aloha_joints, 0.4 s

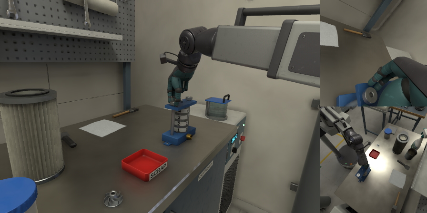R joints 13 97 120 -14 -63 26, 726 -185 162, -1 1 -100, 81 -59 -2, 36, tips 15 23 122, 24 73 123, 6 74 123, -8 29 71, -17 31 63. Torso joints 694. Base. Camera 330 341 319, 64 -72 -26, -74 -67 4
[0.229, 1.687, 0.120, -0.252, -1.108, 0.446, 0.39, 0.015, 0.023, 0.122, 0.024, 0.073, 0.123, 0.006, 0.074, 0.123, -0.008, 0.029, 0.071, -0.017, 0.031, 0.063, 0.694, 0.000, 0.000, 0.000]

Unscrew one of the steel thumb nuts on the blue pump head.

[0.114, 1.675, 0.189, -0.630, -1.570, 1.381, 0.29, 0.015, 0.027, 0.122, 0.023, 0.069, 0.123, 0.006, 0.068, 0.123, -0.008, 0.031, 0.077, -0.017, 0.032, 0.071, 0.694, 0.000, 0.000, 0.000]
